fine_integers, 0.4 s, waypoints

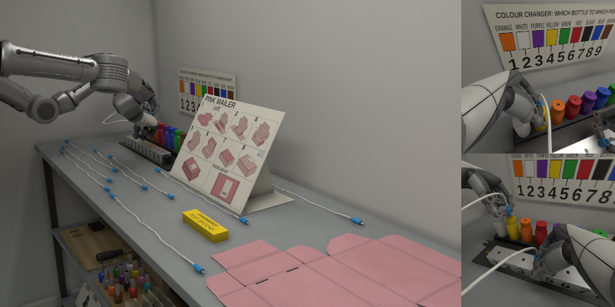R 720 144 914, -2 54 -84, 100 0 -2, 0, tips 18 40 122, 19 63 122, 7 49 68, -11 47 60. L 810 261 971, 0 -53 -85, -100 0 0, 0, tips 18 -40 122, 19 -63 123, 7 -49 67, -11 -47 61. Base. Camera 27 -1536 1361, 53 80 -28, 83 -55 -1
71975,14448,91402,-19008,-18796,-5335,0,1804,4046,12182,1922,6324,12248,696,4863,6762,-1076,4672,6050,81043,26135,97137,19080,-19105,5429,0,1793,-3992,12204,1886,-6266,12261,710,-4855,6739,-1080,-4653,6062,0,0,0

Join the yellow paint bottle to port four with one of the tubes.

71983,14489,90885,-19013,-18785,-5324,0,2103,7046,10582,2522,3624,10448,696,4858,6798,-1074,4675,6043,81095,26085,96681,19080,-19089,5426,0,2296,-7108,10591,2487,-3556,10454,709,-4856,6841,-1075,-4612,6079,8,-3,-2
